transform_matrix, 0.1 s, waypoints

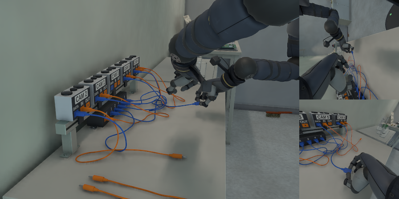R 387 -83 43, 43 20 -88, 50 -86 5, 4, tips 19 33 106, 18 59 108, 7 45 64, -10 42 57, -22 41 52. L 435 116 147, 56 -36 -74, 54 84 0, 12, tips 18 -28 106, 18 -66 108, 6 -43 74, -10 -40 66, -22 -39 59. Base. Camera 275 953 397, 27 -91 -31, -96 -28 1
right matrix: 0.751 0.503 0.428 0.387 0.465 -0.863 0.198 -0.083 0.469 0.050 -0.882 0.043; gripper: 0.004; thumb: 0.019 0.033 0.106; index: 0.018 0.059 0.108; middle: 0.007 0.045 0.064; ring: -0.010 0.042 0.057; little: -0.022 0.041 0.052
left matrix: -0.627 0.541 0.560 0.435 0.402 0.841 -0.363 0.116 -0.667 -0.003 -0.745 0.147; gripper: 0.012; thumb: 0.018 -0.028 0.106; index: 0.018 -0.066 0.108; middle: 0.006 -0.043 0.074; ring: -0.010 -0.040 0.066; little: -0.022 -0.039 0.059
base: 0.000 0.000 0.000

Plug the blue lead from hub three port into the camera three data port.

right matrix: 0.306 0.928 0.211 0.414 0.828 -0.369 0.422 -0.090 0.470 0.046 -0.882 0.079; gripper: 0.000; thumb: 0.019 0.037 0.104; index: 0.019 0.053 0.105; ring: -0.010 0.043 0.057; little: -0.021 0.041 0.051
left matrix: -0.627 0.541 0.560 0.434 0.401 0.841 -0.363 0.047 -0.668 -0.003 -0.744 0.139; middle: 0.006 -0.043 0.075; ring: -0.010 -0.040 0.065; little: -0.021 -0.039 0.059
